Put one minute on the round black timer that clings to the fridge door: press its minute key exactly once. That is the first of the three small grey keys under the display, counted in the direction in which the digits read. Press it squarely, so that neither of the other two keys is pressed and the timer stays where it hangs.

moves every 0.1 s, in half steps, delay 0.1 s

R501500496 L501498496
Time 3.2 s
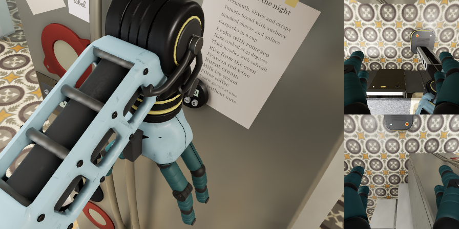C542 R580590275500600500415500552112t519434631i519566631m481566631r481434631e613572216 L499590316500600500585500448112t519566631i519434631m481434631r481566631e467572257

Lt500493503i500504502m500504502r500496502
Lt500467509i500512505m500512505r500488505
Lt500439507i500540509m500540509r500460509
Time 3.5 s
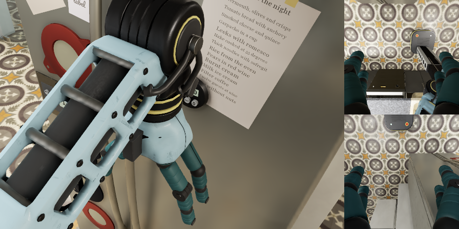C542 R580590275500600500415500552112t519434631i519566631m481566631r481434631e613572216 L499590316500600500585500448112t519565632i519434631m481434631r481566631e467572257

Lt500420492i500548508m500548508r500452508
Lt500425476i500544504m500544504r500456504
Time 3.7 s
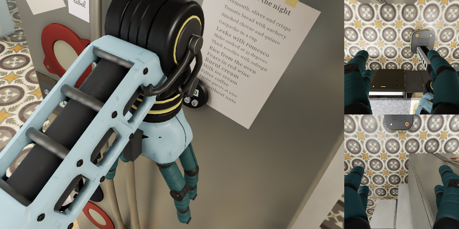C542 R580590275500600500415500552112t519434631i519566631m481566631r481434631e613572216 L499590316500600500585500448077t519538640i519445636m481445636r481555636e467572257

Lt500453478i500528500m500528500r500472500
Lt500483490i500506500m500509499r500491499
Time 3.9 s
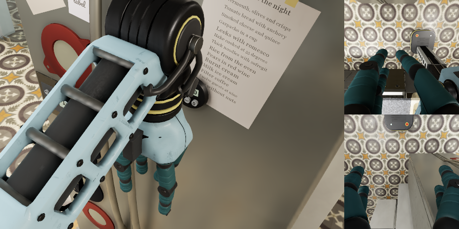C542 R580590275500600500415500552112t519434631i519566631m481566631r481434631e613572216 L499590316500600500585500448000t519487632i519475641m481475641r481525641e467572257

Lt499489492i500508500
Lt496497497i500519494m500503495r500497495
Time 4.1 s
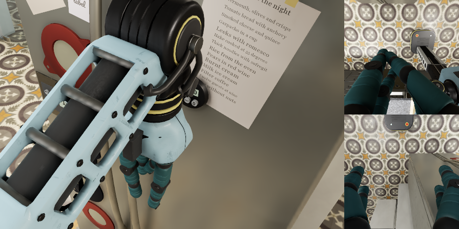C542 R580590275500600500415500552112t519434631i519566631m481566631r481434631e613572216 L499590316500600500585500448000t519481629i519470641m481487640r481513640e467572257

Lt490507500i500519483m500505483r500495483
Lt485518503i500515471m500502471r500497470
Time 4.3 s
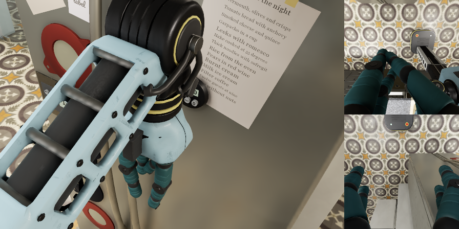C542 R580590275500600500415500552112t519434631i519566631m481566631r481434631e613572216 L499590316500600500585500448000t518482630i519470641m481486640r481514640e467572257

Lt486517501i500511470m500498472r500501472
Lt492508499i500509474r500504480
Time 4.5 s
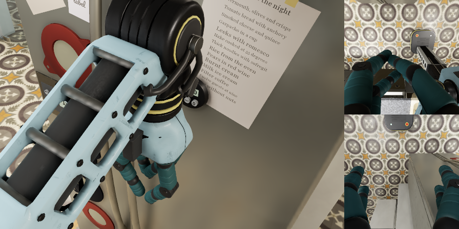C542 R580590275500600500415500552112t519434631i519566631m481566631r481434631e613572216 L499590316500600500585500448000t510488630i519479632m481492628r481508628e467572257

Lt496506500i500500489
Lt499502500i500498496m500496497r500503497
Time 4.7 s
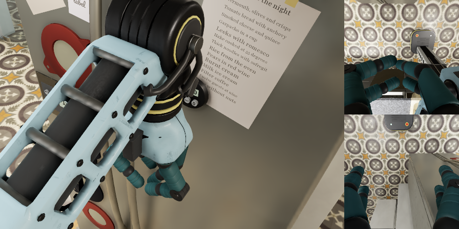C542 R580590275500600500415500552112t519434631i519566631m481566631r481434631e613572216 L499590316500600500585500448000t503498631i519486613m481489612r481510612e467572257

Lt499501500i500499497m500499497r500502497
L499504504507500498500t499500500m500500497r500501497
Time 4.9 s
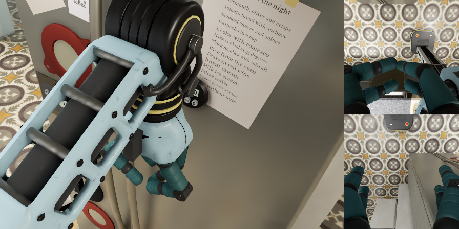C542 R580590275500600500415500552112t519434631i519566631m481566631r481434631e613572216 L499590316500600500585500448000t502500631i519486609m481487609r481512608e467572257

L498510519516500492500t499499500i500501497m500501497e473522509
L496518535527500485500i500501498e453536512
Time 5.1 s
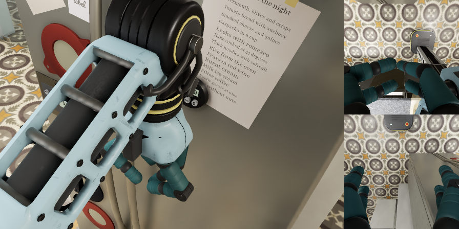C542 R580590275500600500415500552112t519434631i519566631m481566631r481434631e613572216 L499590316500600500585500448000t502500631i519486608m481487607r481513607e467572257

L495524549535500481500t499500501
L495530559540500478500i500501499
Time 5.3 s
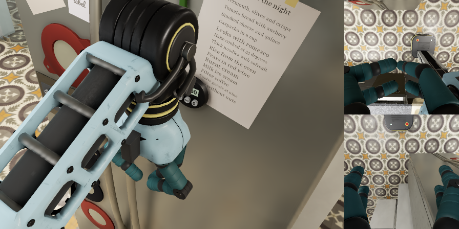C542 R580590274500600500415500552112t519434631i519566631m481566631r481434631e613572217 L499591319504600507585501448000t502499632i519486606m481488606r481513606e463575258

L495532562541500476500
L497532563544500476500
